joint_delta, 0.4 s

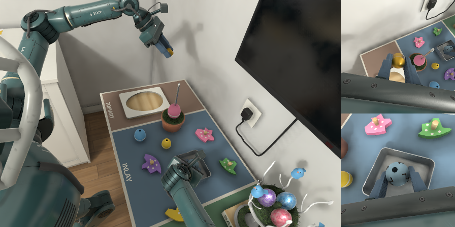R joints 93 24 -112 107 -142 53 82, 523 3 29, 63 31 -71, 44 -90 0, 45. L joints 134 65 -116 86 -65 63 155, 564 354 310, 59 -35 -73, -63 -76 -15, 26. Torso joints 263. Base. Camera 227 -232 689, 38 57 -73, 89 -45 11

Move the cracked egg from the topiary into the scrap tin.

R502501500500510497496511 L500500500500500500500474
